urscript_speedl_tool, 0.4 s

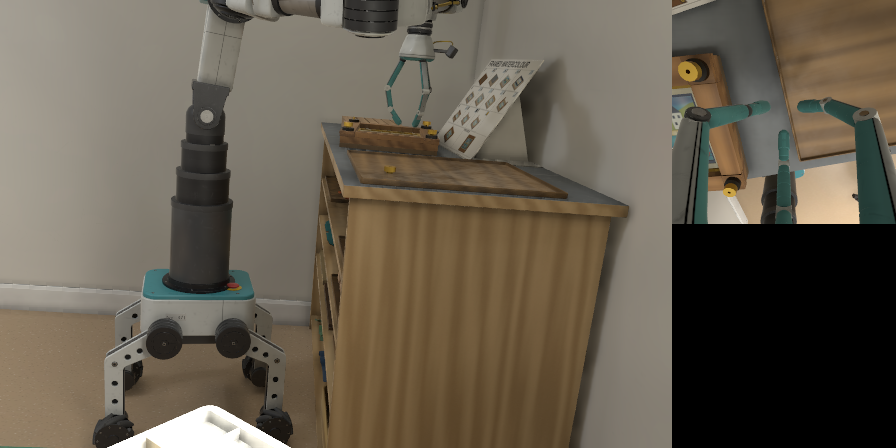R 191 123 1638, 0 100 1, -64 1 -77, 39, tips 0 -26 200, 23 13 199, -23 13 200. Base. Camera 1016, 2 23 97, 100 -8 0

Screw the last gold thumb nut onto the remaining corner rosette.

speedl(in_tool([0.087, 0.217, -0.001, -0.01, 0.00, -0.73]), a=5)
rq_move(198)
set_thumb([0.000, 0.000, 0.000])
set_index([0.000, 0.000, 0.000])
set_middle([0.000, 0.000, 0.000])
set_base([0.000, 0.000, 0.000])
